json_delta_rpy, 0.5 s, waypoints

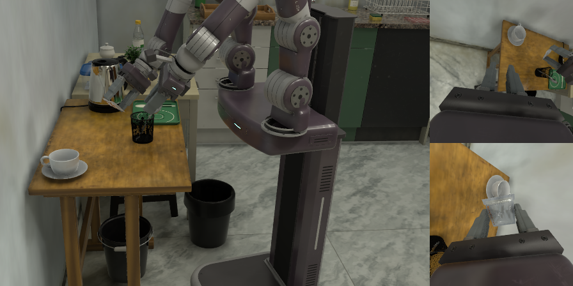R 476 -163 962, 70 21 -69, 64 26 72, 55. L 431 142 1059, 48 -40 -78, -28 -91 29, 25. Base. Camera 696 1346 1512, -32 -85 -41, -94 33 4

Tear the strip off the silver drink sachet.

{"right": {"position": {"x": 3.0, "y": 110.9, "z": 39.5}, "rotation": {"roll": 34.2, "pitch": 3.8, "yaw": 3.2}, "grip": 0.57}, "left": {"position": {"x": 31.0, "y": -106.8, "z": 0.8}, "rotation": {"roll": -7.1, "pitch": -6.1, "yaw": -16.6}}, "base": {"forward": -0.1, "left": -0.1, "turn_left": 0.0}}
